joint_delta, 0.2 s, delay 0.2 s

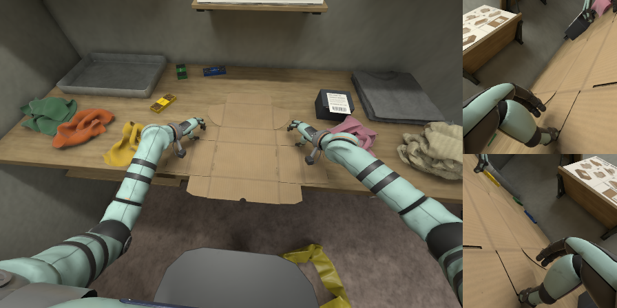R joints 35 43 -39 86 47 -28 20, 597 -178 827, 37 20 -91, 79 45 42, 51, tips 12 8 105, 18 72 106, 3 72 105. L joints 24 15 -1 86 58 -54 -18, 590 184 822, 37 -21 -91, -78 46 -42, 31, tips 15 -18 105, 18 -61 105, 3 -61 105. Torso joints 259. Base. Head 6 49. Camera 124 7 1374, 56 7 -82, 10 -100 -1

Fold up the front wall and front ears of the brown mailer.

R513495488476511513488505t501496499i500500500m500500500 L511499499475503510489508t499508501i500500500m500500500 B443500500 E500500
